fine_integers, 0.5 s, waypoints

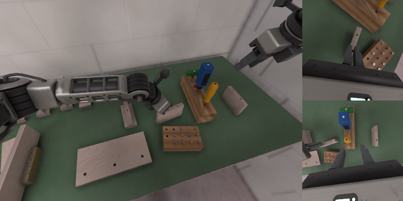R 458 -288 305, 38 13 -92, 33 -94 0, 42. L 443 -60 118, 32 -47 -82, -82 -57 0, 6. Base. Head 0 50. Camera 117 1 537, 64 1 -77, 1 -100 0
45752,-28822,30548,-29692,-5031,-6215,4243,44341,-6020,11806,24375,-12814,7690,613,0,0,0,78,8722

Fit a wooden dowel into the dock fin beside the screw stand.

45747,-28820,30551,-29690,-5030,-6215,4243,44337,-5942,11161,24345,-12857,7679,43,-8,2,-2,97,8720
